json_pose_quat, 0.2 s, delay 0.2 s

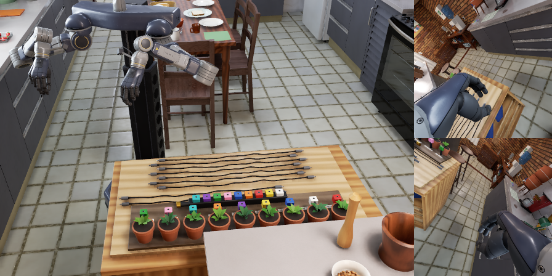R 442 -198 264, 0 0 -100, 98 17 0, 17, tips 16 33 123, 23 65 125, 6 65 124, -10 40 65, -21 39 59. L 442 201 264, -1 0 -100, -98 18 1, 26, tips 15 -26 124, 24 -67 125, 6 -67 125, -10 -40 66, -22 -39 59. Base. Camera 1856 918 1125, -80 -22 -56, -25 97 -2
{"right": {"position": [0.442, -0.198, 0.264], "rotation": [0.001, -0.643, -0.766, 0.002], "gripper": 0.017, "thumb": [0.016, 0.033, 0.123], "index": [0.023, 0.065, 0.125], "middle": [0.006, 0.065, 0.124], "ring": [-0.010, 0.040, 0.065], "little": [-0.021, 0.039, 0.059]}, "left": {"position": [0.442, 0.201, 0.264], "rotation": [0.002, 0.642, -0.767, -0.003], "gripper": 0.026, "thumb": [0.015, -0.026, 0.124], "index": [0.024, -0.067, 0.125], "middle": [0.006, -0.067, 0.125], "ring": [-0.010, -0.040, 0.066], "little": [-0.022, -0.039, 0.059]}, "base": [0.000, 0.000, 0.000]}

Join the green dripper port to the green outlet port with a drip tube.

{"right": {"gripper": 0.026, "thumb": [0.015, 0.026, 0.125], "index": [0.024, 0.067, 0.126], "middle": [0.006, 0.067, 0.125], "ring": [-0.010, 0.040, 0.066], "little": [-0.021, 0.039, 0.060]}, "left": {"position": [0.442, 0.200, 0.264], "rotation": [0.001, 0.642, -0.767, 0.001], "thumb": [0.015, -0.026, 0.125], "little": [-0.021, -0.039, 0.059]}}
